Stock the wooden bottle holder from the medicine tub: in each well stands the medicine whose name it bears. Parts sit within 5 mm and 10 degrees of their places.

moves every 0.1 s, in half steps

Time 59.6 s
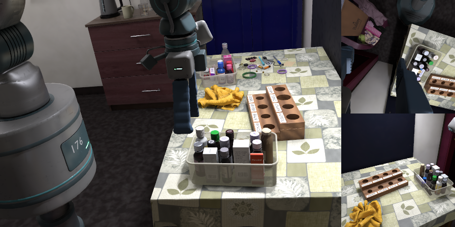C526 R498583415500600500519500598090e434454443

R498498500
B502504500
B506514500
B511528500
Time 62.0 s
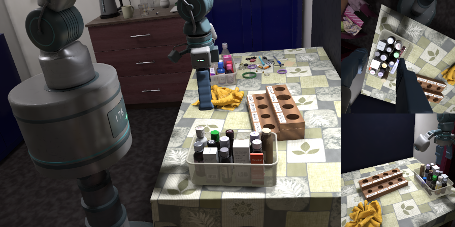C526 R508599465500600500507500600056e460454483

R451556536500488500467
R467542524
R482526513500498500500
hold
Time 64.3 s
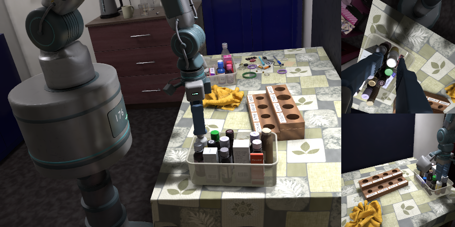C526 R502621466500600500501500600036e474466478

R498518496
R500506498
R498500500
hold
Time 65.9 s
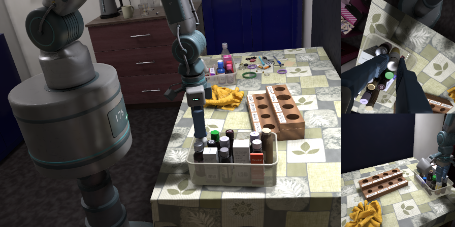C526 R502623465500600500501500600024e476468476

hold
hold
R500482502
R500460502
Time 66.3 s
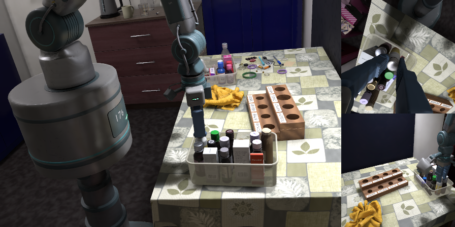C526 R502623466500600500501500600024e475467477

R498430500
R498408500
R500396502
R500392504
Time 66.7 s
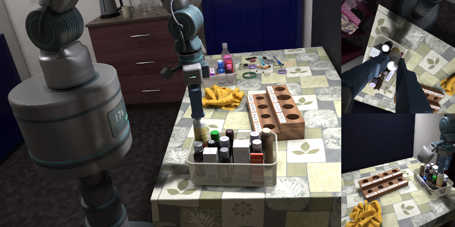C526 R502605466500600500501500600024e462456482

R502392504
R506400504
R520426512
R540458523
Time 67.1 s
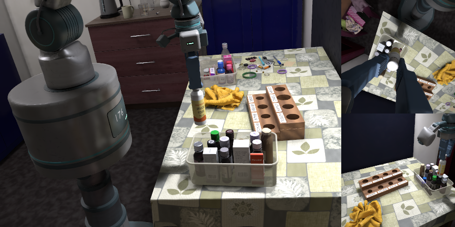C526 R504585467500600500501500600024e448447488

R563496537500498500500
R577522545500496500500
R583536549500496500500
R584540550500496500500
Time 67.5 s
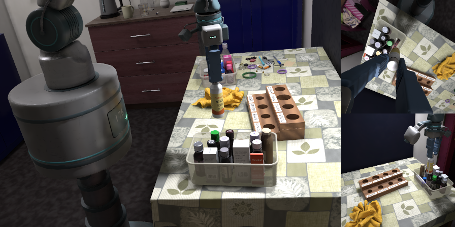C526 R517587474499600500500500600024e459452491

R584540550500496498500
R585540549502496498500
R585540550502496498500
R585540548500496498500
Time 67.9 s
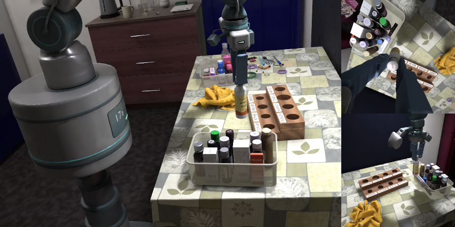C526 R536596484499600500497500600024e475462494

R585540549500496498500
R582542547500496498500
R568548539
R551550529502498496500
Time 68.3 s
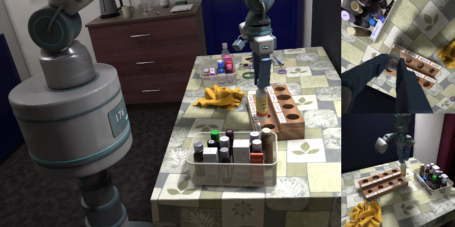C526 R555607495498600499494501600024e487476499

R529540516502498496500
R512528507
R502512500
hold
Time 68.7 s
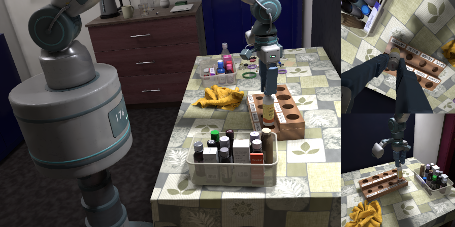C526 R559614497500600500493500600024e492482500

R498496498
hold
hold
hold
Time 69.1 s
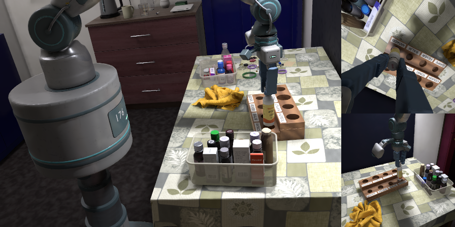C526 R559614497500600500493500600024e492481500

R498496498
hold
R498496498
hold
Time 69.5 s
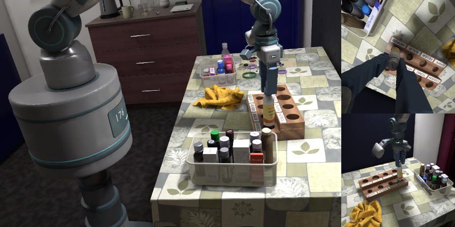C526 R559613497500600500493500600024e492481500

hold
R496502498
R496510496
R496522496
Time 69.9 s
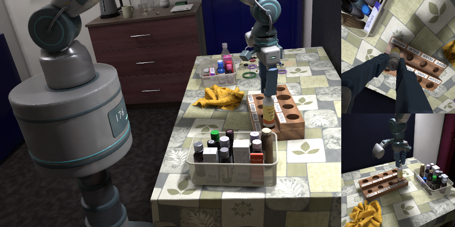C526 R559614497500600500493500600024e492482500

R498528498
R498526500
R498518500
R498508500
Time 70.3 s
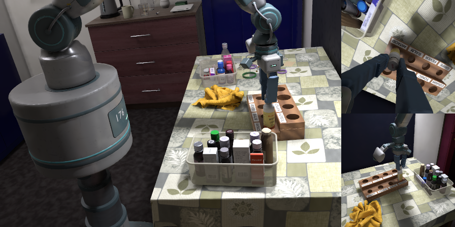C526 R559620496500600500493500600024e494486500

hold
hold
hold
R496498500500500500515
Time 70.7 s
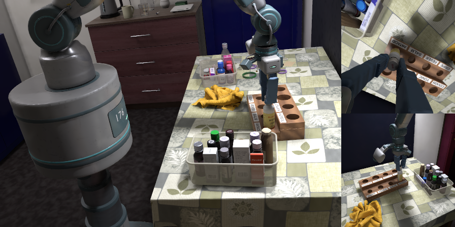C526 R559621496500600500493500600024e495486500

hold
hold
R498496498
hold
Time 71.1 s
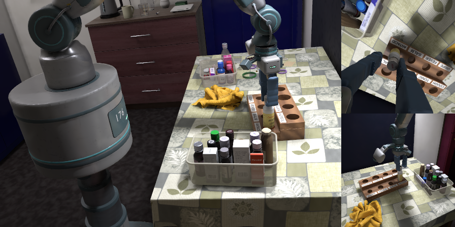C526 R559621496500600500493500600039e495486500

hold
hold
hold
R498482502
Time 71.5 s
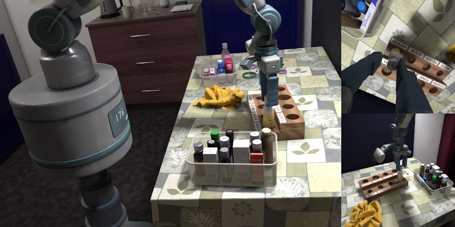C526 R559621496500600500493500600039e495486500

R498464504
R494438502500498500500
R488426493500496500491
R474440474500492500500
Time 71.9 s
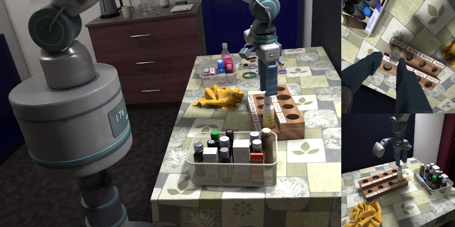C526 R559612497500600500492500600039e490479500

R455468458500486500500
R441494444500480500500
R430510435500476502500
R425520428500474502500
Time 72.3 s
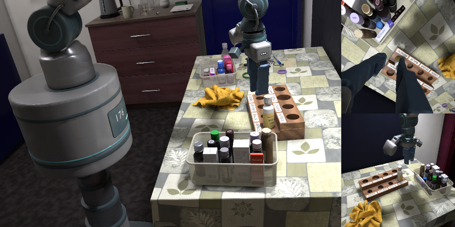C526 R547608486500600500478500598030e484472494

R426522428500474500500
R424522430498476499500
R425522432497476501500
R433524439499478502500
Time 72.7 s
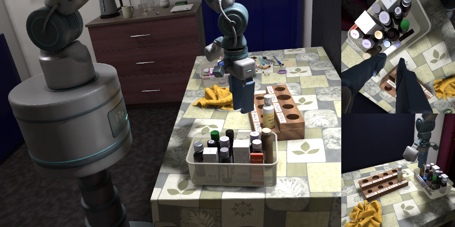C526 R531613471500600500461500592030e480469485

R444526448499482502500
R463524467499488502500
R480516485500494500500
R493508496498498499500
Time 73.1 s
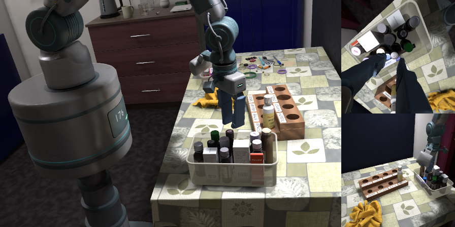C526 R523618463500600501452499588030e479470479

hold
hold
hold
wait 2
R498498504
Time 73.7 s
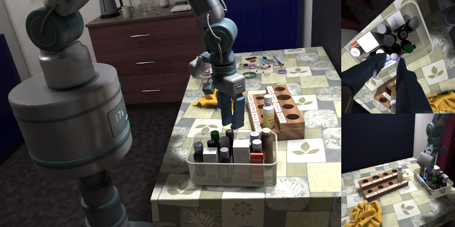C526 R523618463500600500452500587030e479471479

hold
hold
hold
R497502501
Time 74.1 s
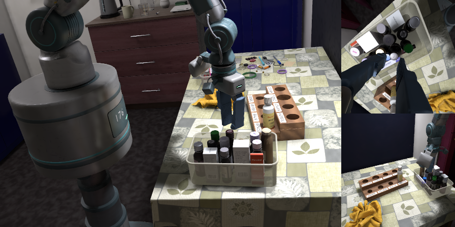C526 R523619463500600500452500587030e479471479

R497508501
R497518501
R497522501
R498526499
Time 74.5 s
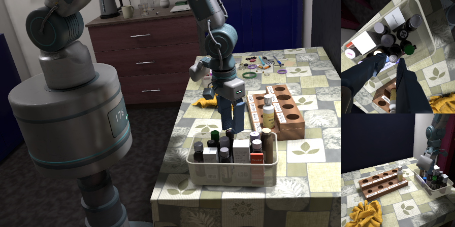C526 R523623463500600500452500587030e481473478

R500526496
R502518496
hold
R497500501
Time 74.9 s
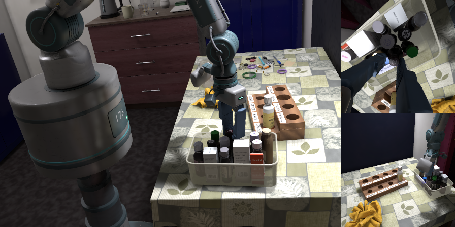C526 R523626462500600500452500587030e484476477

R497498501500500500490
hold
hold
R499498502500500500496
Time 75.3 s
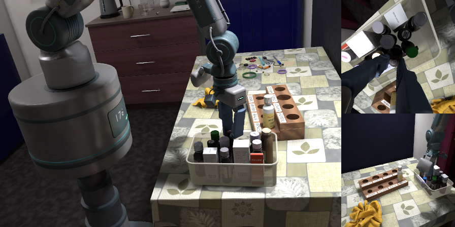C526 R523627462500600500452500587022e484476477

hold
hold
R497482501
R498462499
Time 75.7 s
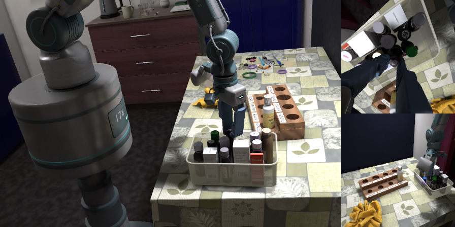C526 R523626462500600500452500587021e483476477

R500432500
R499408502
R501394503
R501392503
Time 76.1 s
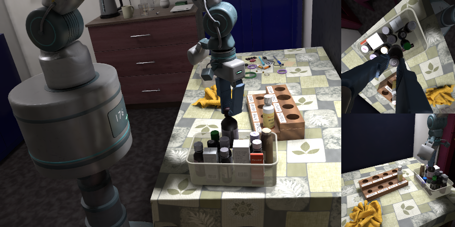C526 R523606462500600500452500588021e474465480

R503398506
R510406515
R526430532
R542454553
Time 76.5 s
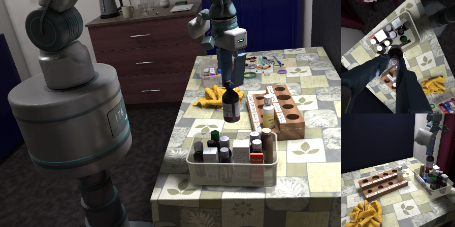C526 R527589467500600500452500588021e464456486

R555478569
R562490578
R565496581
R566496584
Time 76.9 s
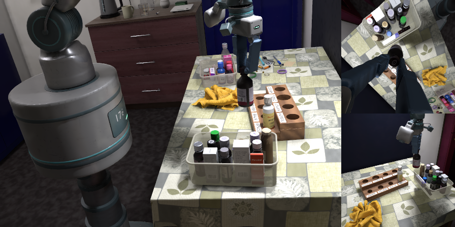C526 R541587483499600499452500588021e470459493

R566494584
R565494581
R565496581
R566500580
